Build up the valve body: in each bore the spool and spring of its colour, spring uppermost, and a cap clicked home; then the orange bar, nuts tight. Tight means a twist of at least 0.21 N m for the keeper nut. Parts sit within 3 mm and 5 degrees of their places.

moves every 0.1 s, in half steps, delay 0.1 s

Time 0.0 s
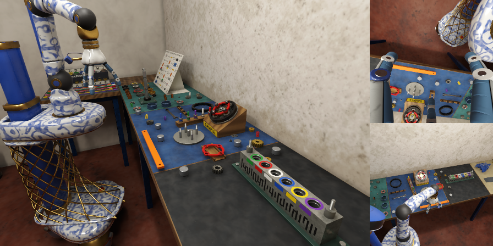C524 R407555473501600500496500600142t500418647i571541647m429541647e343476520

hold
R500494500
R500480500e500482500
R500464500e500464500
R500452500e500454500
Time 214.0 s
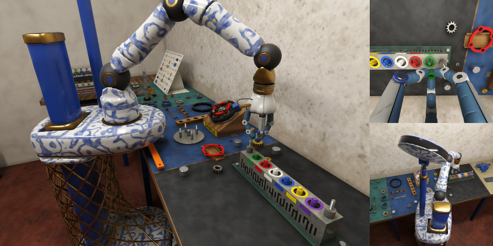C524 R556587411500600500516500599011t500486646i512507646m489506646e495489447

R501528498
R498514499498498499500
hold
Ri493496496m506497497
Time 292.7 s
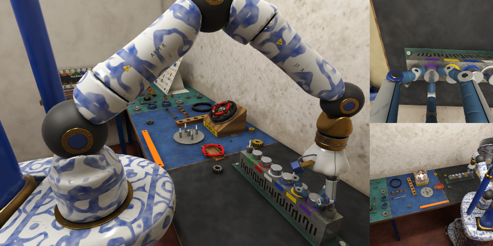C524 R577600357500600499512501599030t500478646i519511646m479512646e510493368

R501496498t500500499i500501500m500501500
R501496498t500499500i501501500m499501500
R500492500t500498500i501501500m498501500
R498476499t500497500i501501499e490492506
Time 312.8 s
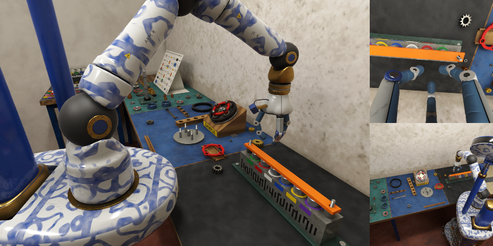C524 R566585411500600499508501600036t500474647i523513647m478513646e496485400

B506550500
B506553500
B506555500
B506555500
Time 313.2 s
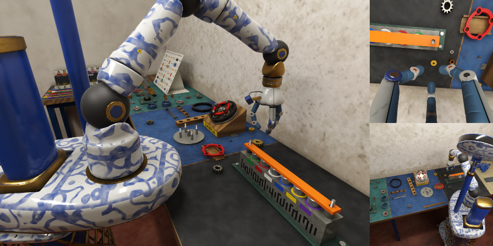C524 R568585432500600499508501600036t500474647i523513647m478513646e498485421

B506555500
B506553500
B505551500
R501498498 B505548500
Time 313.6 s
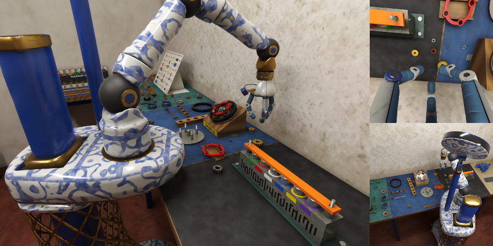C524 R570585455501600499508501600036t500474647i523513647m478513646e500485444

B505543500
B504538500
B503532500
B503526500
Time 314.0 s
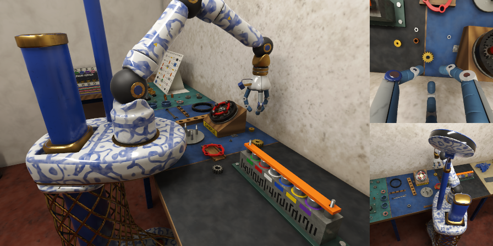C524 R572585473500600499508501600036t500474647i523513647m478513646e502485460

B503519500
B501512500
hold
hold
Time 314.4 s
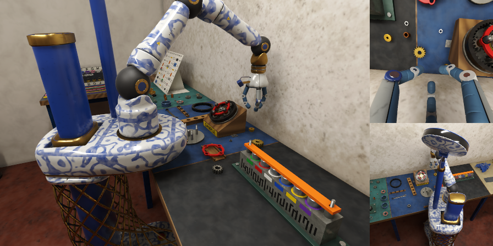C524 R573585480500600499508501600036t500474647i523513647m478513646e502485466

hold
hold
hold
hold
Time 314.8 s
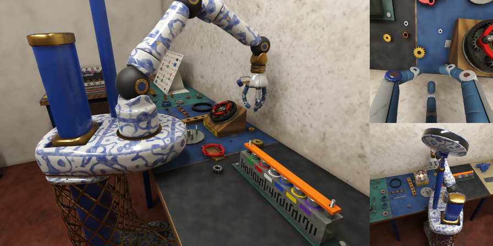C524 R573584480501600499508501600036t500474647i523513647m478513646e502485466

R501500502500496500500
R508504517506476502500
R516510533510454503500
R523516544514436502500
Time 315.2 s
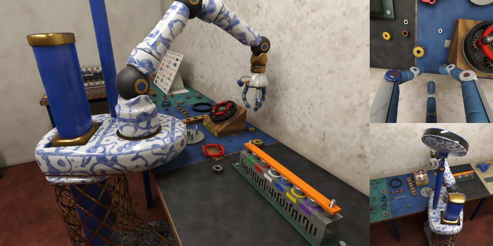C524 R574585482500600501497499600036t500474647i523513647m478513646e505486465

R526522551518424501500
R523534546521420498500
R520546534522418496500e545534479
R511556520523418492500e542532474
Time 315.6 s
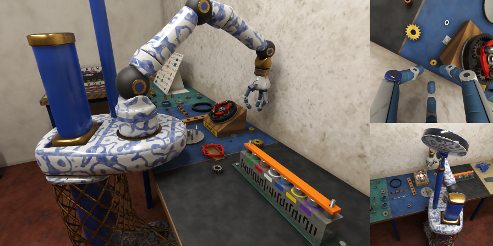C524 R579591492496599512446488583036t500474647i523513647m478513646e514493461

R504566507523424492500
R500568500516452494500
R499566498507478496500
R498554499
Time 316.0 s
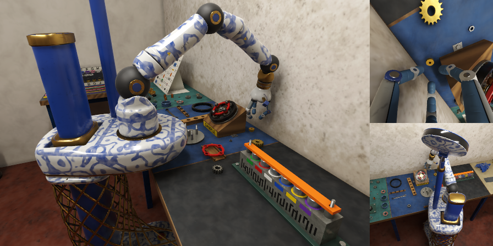C524 R580604494493597522415483549036t500474647i523513647m478513646e521500456

R501536498
R501518498
hold
hold
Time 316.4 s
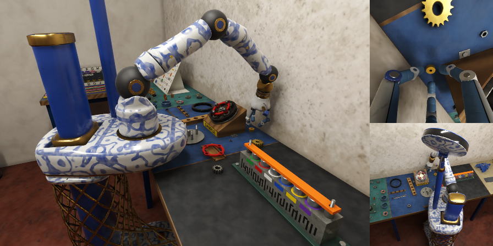C524 R580611494493597522414483548036t500474647i523513647m478513646e523503456

hold
hold
R499510512500498500500
R499522527500496500500
R500530531500496500500
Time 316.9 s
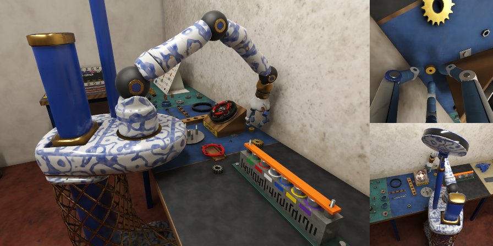C524 R580613496493597522413483547036t500474647i523513647m478513646e524505458

R499530527501496498500
R498528516
R498526508
R499522502t500504499i495497499m504497499
